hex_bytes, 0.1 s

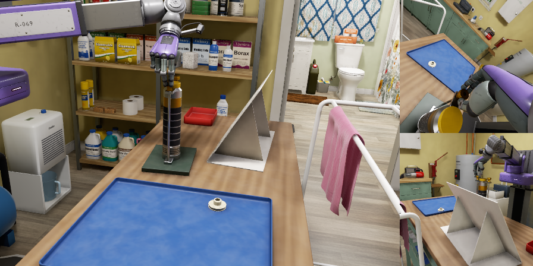R -80 218 1037, -1 100 0, -14 0 -99, 20, tips 15 30 122, 24 65 123, 6 64 123, -8 30 74, -17 31 66. Base. Camera 503, 2 34 94, 100 -5 0

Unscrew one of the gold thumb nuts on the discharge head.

80080080080980357EF1D8008008008008008008017EC7F8800800800800800800800800800
